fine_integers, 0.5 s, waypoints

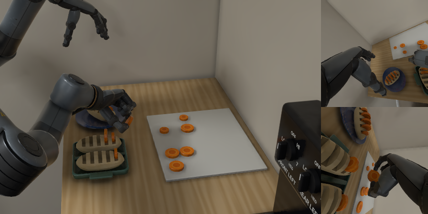R 531 -189 996, 51 -43 -74, 70 71 7, 21, tips 17 20 108, 26 71 109, 6 44 68, -13 41 60. L 505 6 1187, 0 0 -100, -100 0 0, 96, tips 17 13 122, 29 -106 123, 6 -107 125, -18 -107 121. Base. Camera 26 -1090 1637, 48 72 -50, 83 -56 0
53060,-18881,99592,9537,22301,-2765,2065,1708,2034,10770,2618,7100,10878,560,4399,6753,-1332,4112,6016,50534,616,118737,22214,-22200,-22,9600,1688,1266,12195,2906,-10598,12349,560,-10690,12459,-1799,-10701,12099,0,0,0

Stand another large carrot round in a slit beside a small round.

47367,-21082,99592,6360,19769,-2698,1725,1734,2211,10706,2623,6760,10789,560,4400,6743,-1319,4115,6007,50523,628,118747,22221,-22204,-18,9600,1688,1265,12196,2906,-10598,12349,560,-10690,12459,-1799,-10701,12099,0,0,0
